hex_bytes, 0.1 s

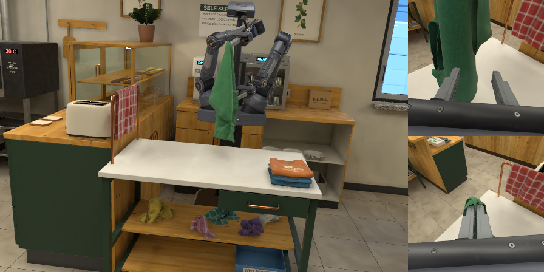R 143 36 1980, -71 47 -53, -60 0 80, 3. L 201 327 2066, -70 35 -63, -66 5 75, 49. Base. Camera 1452, 2 27 96, 100 -6 0

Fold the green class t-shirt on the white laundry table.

800800800800800800F3F7F182A80A7D68017E58D4800800800
